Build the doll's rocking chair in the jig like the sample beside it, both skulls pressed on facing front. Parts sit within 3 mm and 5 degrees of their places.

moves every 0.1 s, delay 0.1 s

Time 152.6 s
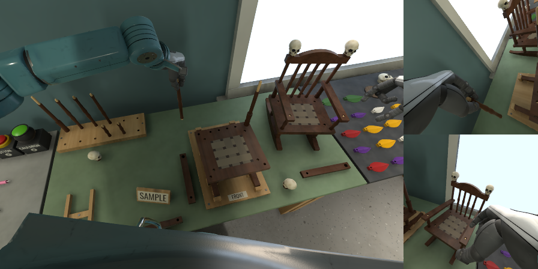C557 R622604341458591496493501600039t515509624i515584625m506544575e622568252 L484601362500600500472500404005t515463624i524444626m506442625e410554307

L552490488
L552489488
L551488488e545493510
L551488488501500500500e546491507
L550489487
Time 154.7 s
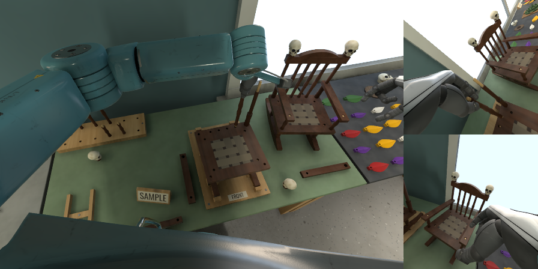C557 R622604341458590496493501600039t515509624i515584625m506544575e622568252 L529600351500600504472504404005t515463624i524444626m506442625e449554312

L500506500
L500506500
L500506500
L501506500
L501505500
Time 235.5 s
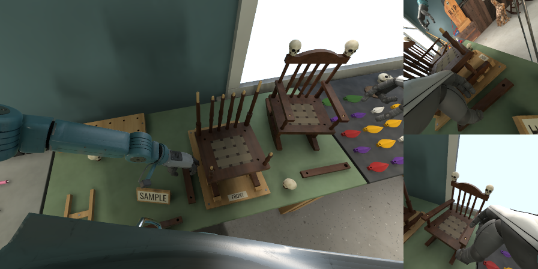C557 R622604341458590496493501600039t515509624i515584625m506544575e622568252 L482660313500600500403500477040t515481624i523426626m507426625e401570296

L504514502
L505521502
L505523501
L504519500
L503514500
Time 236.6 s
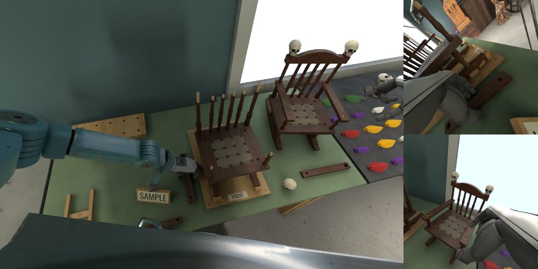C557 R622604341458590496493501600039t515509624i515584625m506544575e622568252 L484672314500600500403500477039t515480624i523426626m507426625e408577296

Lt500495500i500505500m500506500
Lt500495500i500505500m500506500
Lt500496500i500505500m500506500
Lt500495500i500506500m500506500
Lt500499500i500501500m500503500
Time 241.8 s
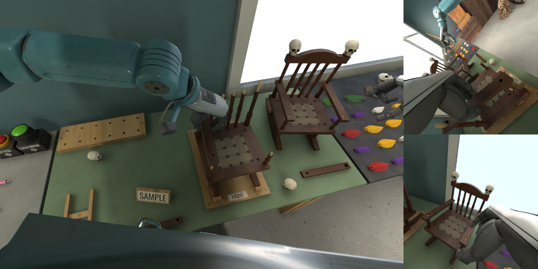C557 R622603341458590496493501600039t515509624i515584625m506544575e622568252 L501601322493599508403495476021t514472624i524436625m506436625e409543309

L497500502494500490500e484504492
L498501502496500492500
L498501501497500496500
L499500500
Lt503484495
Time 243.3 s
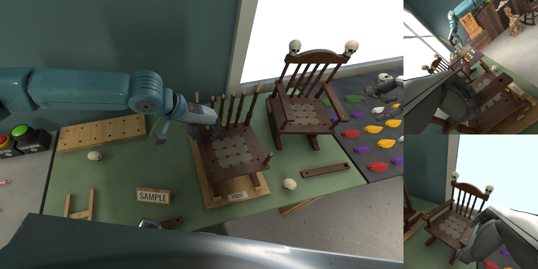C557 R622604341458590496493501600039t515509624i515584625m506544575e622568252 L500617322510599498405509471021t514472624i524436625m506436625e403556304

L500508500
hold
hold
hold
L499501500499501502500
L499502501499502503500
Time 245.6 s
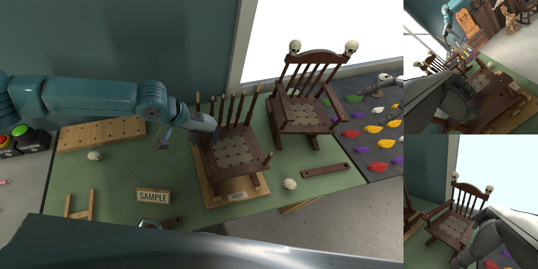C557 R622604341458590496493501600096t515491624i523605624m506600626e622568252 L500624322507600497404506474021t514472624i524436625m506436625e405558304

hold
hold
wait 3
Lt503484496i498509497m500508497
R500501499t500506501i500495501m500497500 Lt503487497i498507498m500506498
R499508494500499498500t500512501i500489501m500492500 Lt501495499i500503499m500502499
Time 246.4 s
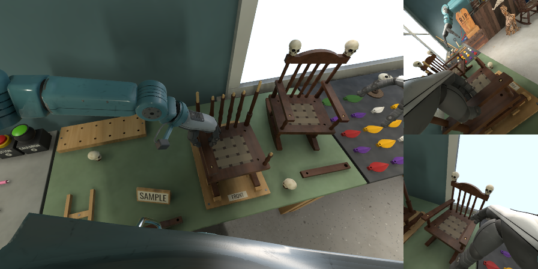C557 R622604341458590496493501600096t515488623i523605624m507606625e622568252 L500624322507600497404506474021t515472624i523436625m506436625e405558304

R498518488501499496500t500515501i500485501m500488500 Lt499500500i501500500m500499500
R498528482502498493500t500513500i500488500m500488500 Lt500501500i501499500m500498500
R497535477502498491500t500512500i500488500m500488500 L500500500t500502500i500498500m500498500
R496542475502497490500t500513500i500488500m500488500 Lt500502500i500497500m500498500
R496546475502496489500t500513500i501488500m500488500 Lt500505500i500494500m500494500
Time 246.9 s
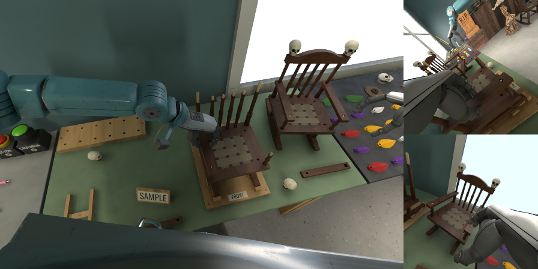C557 R621615334467594497490499600069t515506624i523588625m507592625e624571242 L500624322507600497404506474025t514474624i524435625m506434625e405558304

R496549477502496488500t500506500i501494500m500488500 L500498500t500507500i500491500m500491500
R496550480501497488500t500503500i500495500m500494500 L500496500t501506500
R496550484501497489500t500502500m500495500 L500491500m500496500
R496547489501497489500t500499500i500499500m500499500 L500486500e499489503
R497542496501497490500t500503500i500498500m500497500 L500480500
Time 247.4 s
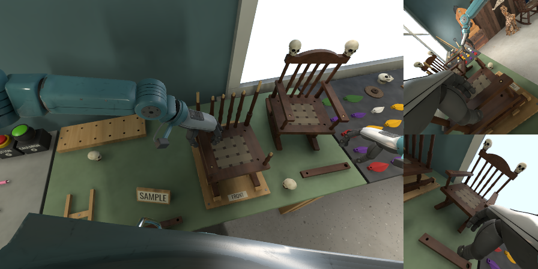C557 R620641322487599499484499599045t515517624i524576625m507578625e622577231 L500622322507600497404506474041t515481624i524425625m506425626e405557304

R496537502501498492500t500501500i500499500m500499500 L499477499
R498530504501499495500t500503500i500498500 L494481496
R499522502500499497500t500506499i500497499m500497499 L488488492
R499512501t500501500i500501500m500499500 L482490489
R500504500500500499500i500501500 L478488486
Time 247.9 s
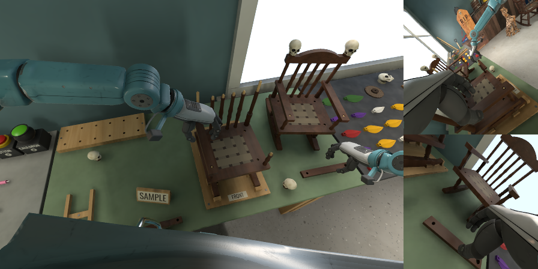C557 R619660322500600499480500598037t515521624i524572625m507574625e615585234 L496612320507600497404506474042t515481624i524425625m506425626e399551302

L475487483
L474488482
L478491485
L484493490
L492496495
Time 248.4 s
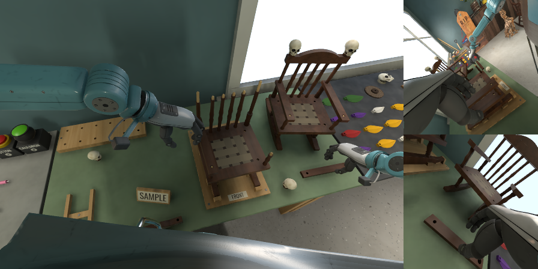C557 R619660322500600500480500598039t515520624i524574625m507574625e616585234 L485606312507600497404506473042t515481624i524425625m506425626e388547295

hold
L500500500
L500500500
R500501500
R499509500
R499518500
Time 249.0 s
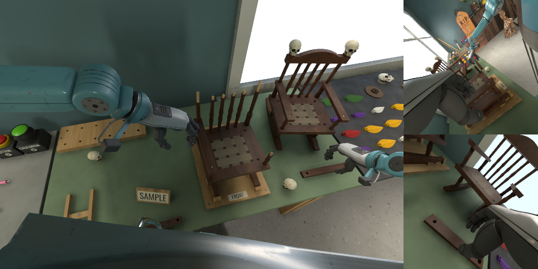C557 R619661322500600500480500598039t515520624i524574625m507574625e615586234 L483605311507600497404506474042t515481624i524425625m506425626e386547293

R499522500
R500521500
R500517500
R500512500
R500507500
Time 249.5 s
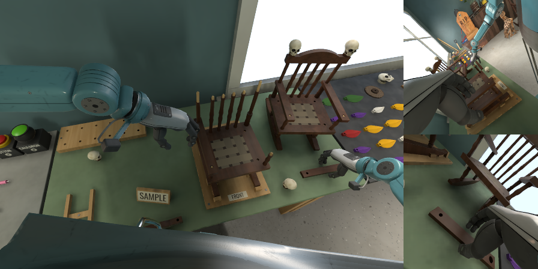C557 R619671322500600500480500598039t515520624i524574625m507574625e610590238 L483605311507600497404506474042t515481624i524425625m506425626e386547293

hold
hold
Rt500502500i500498500m500498500
Rt500505500i500495500m500495500
hold
Rt500505500i500495500m500495500
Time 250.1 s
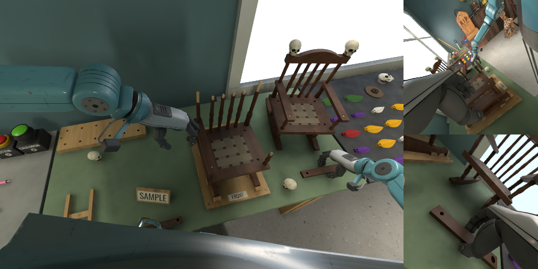C557 R619672322500600500480500598034t515523624i524571625m507571625e610591238 L483605311507600497404506474042t515481624i524425625m506425626e386547293

Rt500504500i500495500m500495500
Rt500504500i500495500m500495500
Rt500504500i500495500m500495500
Rt499500500i500498500m500495500
Rt500505498m500499499
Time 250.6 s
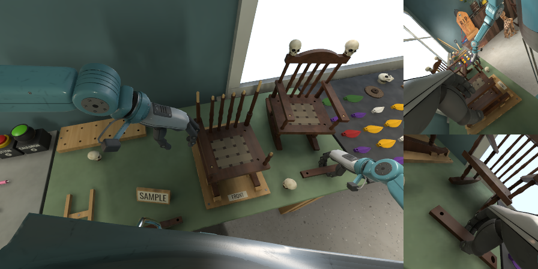C557 R619672322500600500480500598023t515526625i524565626m507565626e610591238 L483605311507600497404506474042t515481624i524425625m506425626e386547293

Rt501512497i499496499m500497498
Rt501518495i499493498m499495497
Rt501516496
Ri499492497m499492497
hold
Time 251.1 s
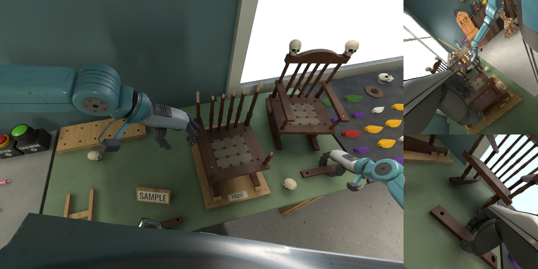C557 R619672322500600500480500598021t515529624i524565625m506565625e610591238 L483605311507600497404506474042t515481624i524425625m506425626e386547293

hold
R500492500
R500484500
R498478500501498500500
R494475500501494499500
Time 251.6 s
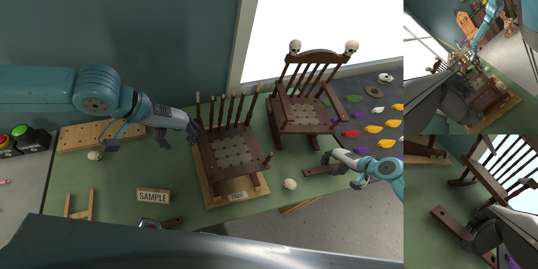C557 R618667322500600500480500598021t515529624i524564625m506565625e611589236 L483605311507600497404506474042t515481624i524425625m506425626e386547293

R487470498500490498500
R478466498501486497500
R472465497501484497500
R469466496501483497500
R469467496501483497500
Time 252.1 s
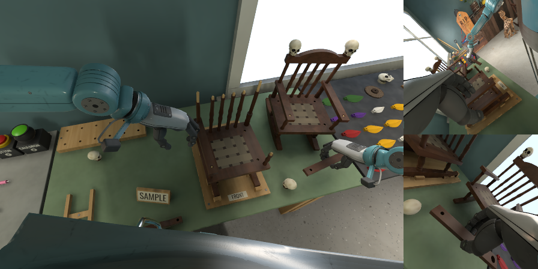C557 R607649321506600503455500590021t515529624i524564625m506565625e620580231 L483605311507600497404506474042t515481624i524425625m506425626e386547293

R470467496500483497500
R471467498500483496500
R471467499501483496500
R471468500501483497500
R472468501501483497500
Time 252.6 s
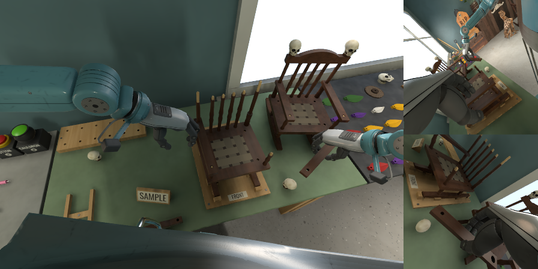C557 R591631320512599507430503571021t515529624i524564625m506565625e623574233 L483605311507600497404506474042t515481624i524425625m506425626e386547293

R471469503500482497500
R471470504500483497500
R471471506500483497500
R471472507500483497500
R472473508501483497500
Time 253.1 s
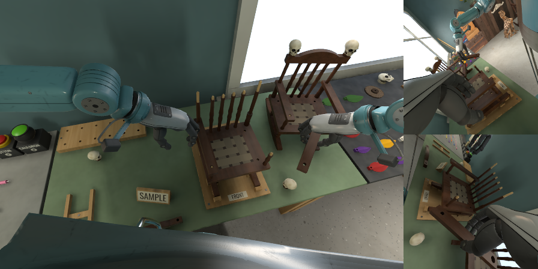C557 R576615322515598512411508546021t515529624i524564625m506565625e621574244 L483605311507600497404506474042t515481624i524425625m506425626e386547293

R472474508501483497500
R472475508500483497500
R473475509500483497500
R473475509500483497500
R472474509500483497500
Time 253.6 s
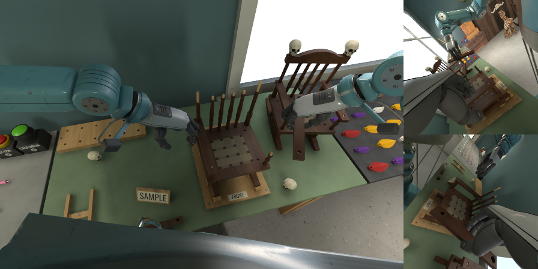C557 R561602327516597518402513516021t515529624i524564625m506565625e614574261 L483605311507600497404506474042t515481624i524425625m506425626e386547293

R471472510500483497500
R471471510501483497500
R472475509501483497500
R476481507500485497500
R484491505500489498500
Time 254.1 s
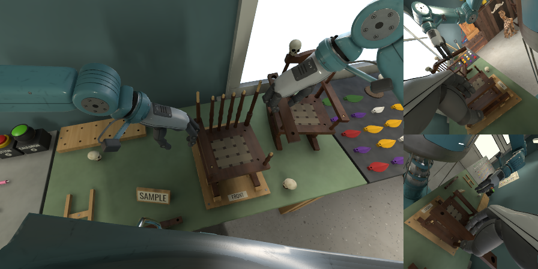C557 R548589331515596523402519488021t515529624i524564625m506565625e605569276 L483605311507600497404506474042t515481624i524425625m506425626e386547293

R491500503500493499500
R496505501501496500500
R498506500501498500500
R500504500500499500500
hold
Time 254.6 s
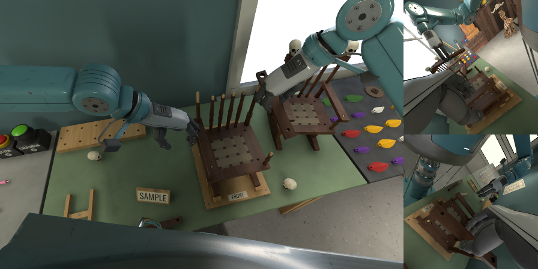C557 R544590332515596525405520478021t515529624i524564625m506565625e600568281 L483605311507600497404506474042t515481624i524425625m506425626e386547293

hold
R500504501501500500500
R500510502
R500514501
R500516500
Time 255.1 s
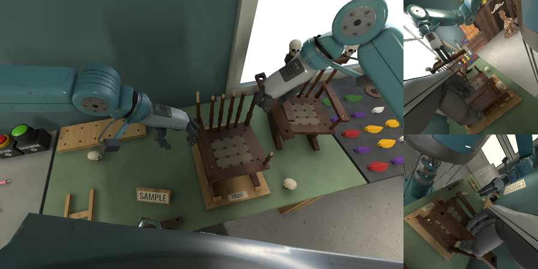C557 R544593333514596526405520478021t515529624i524564625m506565625e600570280 L483605311507600497404506474042t515481624i524425625m506425626e386547293

R500518498
R499518497
R499514498
R499510500
R500507500
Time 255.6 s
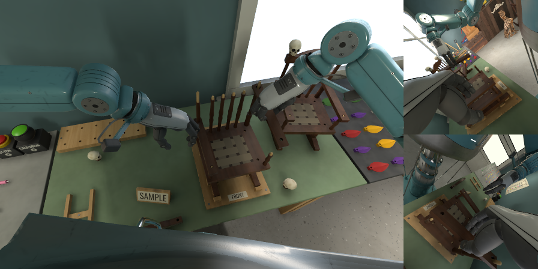C557 R544601332514595526405520478021t515529624i524564625m506565625e600573277 L483605311507600497404506474042t515481624i524425625m506425626e386547293

R500505500498501501500
R501500502493501504500
R501495503489500507500
R502494503488499508500
R502496503488500507500
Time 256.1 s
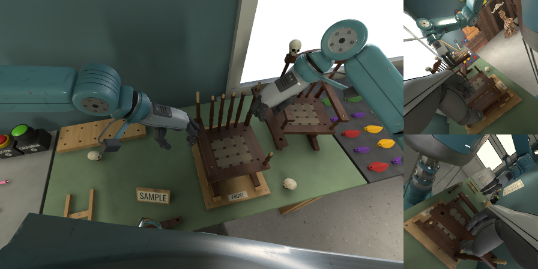C557 R544601333506599512403509476021t515529624i524564625m506565625e598573279 L483605311507600497404506474042t515481624i524425625m506425626e386547293

R502498503490500506500
R501500502493500505500
R501501501496500502500
hold
R500500500500500500500
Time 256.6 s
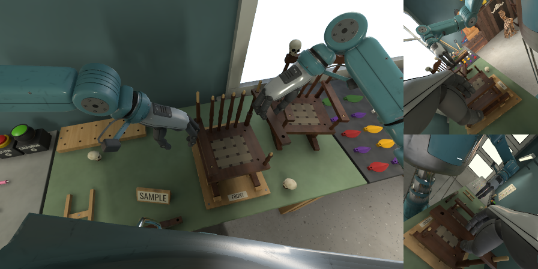C557 R544601333500600501403500476021t515529624i524564625m506565625e596572281 L483605311507600497404506474042t515481624i524425625m506425626e386547293

hold
R500501500
R500507501500500501500
R500515501499501502500
R500523500
R501527500500500501500
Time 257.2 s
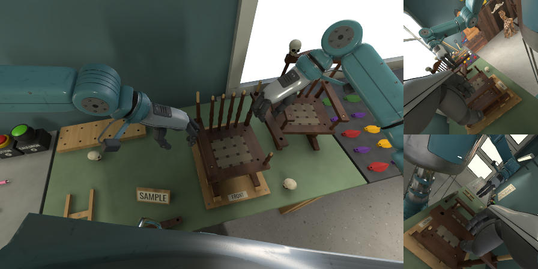C557 R544605333498600500403498476021t515529624i524564625m506565625e596573280 L483605311507600497404506474042t515481624i524425625m506425626e386547293

R501528500
R500526500
R500521500
R500515500
R500508500
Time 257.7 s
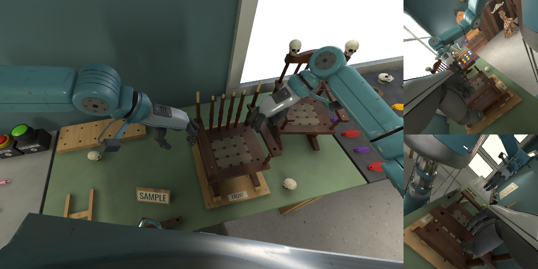C557 R544619333497600500403497476021t515529624i524564625m506565625e594579278 L483605311507600497404506474042t515481624i524425625m506425626e386547293

hold
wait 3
R500501500
R500502500500500499500
R500504500
R500504500
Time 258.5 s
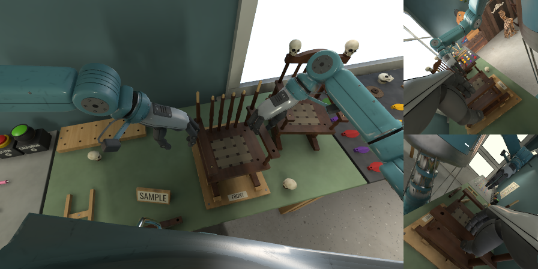C557 R544620333498600500403498476021t515529624i524564625m506565625e594579278 L483605311507600497404506474042t515481624i524425625m506425626e386547293

R500505500
R500505500
R500506500
R500505500
R500503500
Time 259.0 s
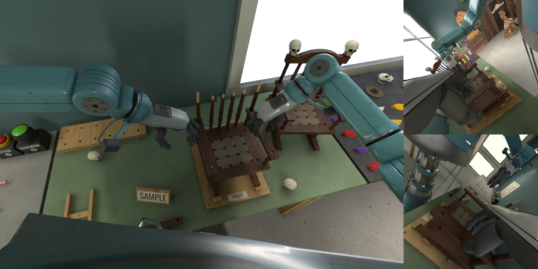C557 R545623333498600501403498476021t515529624i524564625m506565625e593580277 L483605311507600497404506474042t515481624i524425625m506425626e386547293

hold
hold
Rt501508498i499496499m500496499 L497506497500496500500t500495500i500505500m500505500
Rt501500500i500500501m500499500 L494513494499492499500i500502500m500503500
Rt500499500i500501500m500501500 L490518490498489497500t500497500
Rt500498500i500502500m500502500 L488522488497487496500t500498500i500501500m500502500
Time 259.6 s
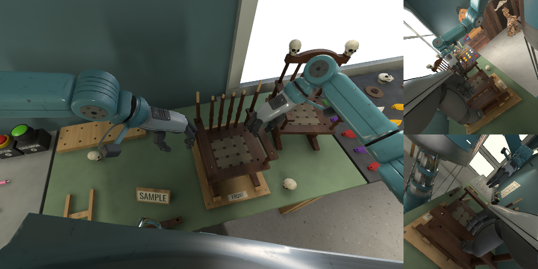C557 R545623333498600501403498476023t515527624i524565626m506565625e593580277 L481608309509600496406507466035t515478624i524428625m506428626e383550290

Rt500498500m500503500 L487525487497485496500t500493499i499505500m500505499
R500500500t500498500i500503500m500503500 L487526486497483496500t500499500i500501500m500501500
R500499500t500492500i500508500m500508500 L487526487497482496500t500501500i500501500
R500496500t500493500 L487526487497483496500m500499500
R500490500 L487525488497483496500
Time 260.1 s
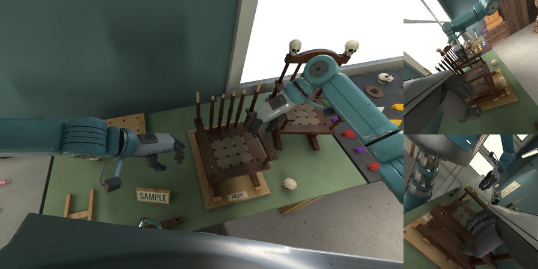C557 R545623333498600500403498476034t515522624i524571625m506572625e593580277 L475622302518598494421511440031t515476624i524429625m506430625e377560277

R500485500 L488524487497483496500
R500479500i500501500 L488523487497482497500
R502476500 L488521486497482497500
R508481499 L488519485497482497500
R514488498 L488518485497483497500e499509483
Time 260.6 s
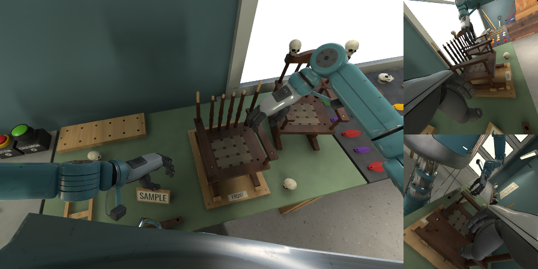C557 R545614333498600501403498476041t515519624i524575625m506575625e596577278 L469634295526597496445511417032t515477624i524430625m506430625e374567264

R521488498 L489517484497483497500e499508484
R526486498 L489515483497482498500e499509483
R529486497 L488514482497482498500e500509483
R530487496 L488513481497482498500
R525489497 L488512480497482498500
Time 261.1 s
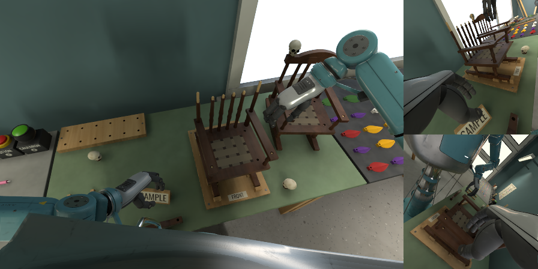C557 R558607332498600501403498476042t515518624i524575625m506575625e603573275 L462643286531595499475508403032t515477624i524430625m506430625e373572256

R518492498 L489510480498482498500
R509495499 L490508479498483499500
R503498500 L491507479497483499500
L493508479497482499500
L494510479498482499500
